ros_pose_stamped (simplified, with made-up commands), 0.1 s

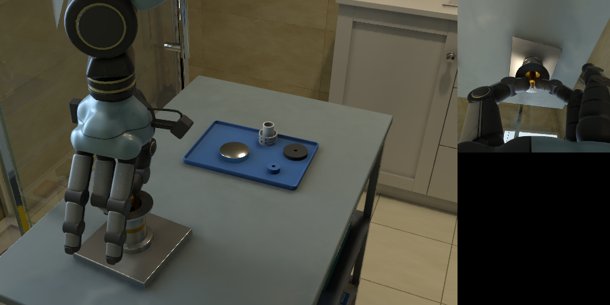R 752 266 945, 0 0 -100, -25 97 0, 8, tips 0 -19 158, 30 100 174, 0 13 160, -30 100 175. Camera 290 726 1462, 44 -70 -57, -85 -53 0
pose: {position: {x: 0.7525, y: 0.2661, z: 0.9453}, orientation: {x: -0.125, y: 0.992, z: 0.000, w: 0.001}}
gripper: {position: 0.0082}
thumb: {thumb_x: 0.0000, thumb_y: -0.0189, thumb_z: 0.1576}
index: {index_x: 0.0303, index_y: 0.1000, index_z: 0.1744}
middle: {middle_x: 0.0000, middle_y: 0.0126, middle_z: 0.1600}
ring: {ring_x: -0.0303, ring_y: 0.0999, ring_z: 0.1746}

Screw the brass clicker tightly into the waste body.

pose: {position: {x: 0.7528, y: 0.2652, z: 0.9441}, orientation: {x: 0.093, y: 0.996, z: 0.001, w: 0.001}}
gripper: {position: 0.0000}
thumb: {thumb_x: 0.0000, thumb_y: -0.0020, thumb_z: 0.1474}
index: {index_x: 0.0303, index_y: 0.0991, index_z: 0.1749}
middle: {middle_x: 0.0000, middle_y: -0.0134, middle_z: 0.1417}
ring: {ring_x: -0.0303, ring_y: 0.0990, ring_z: 0.1751}
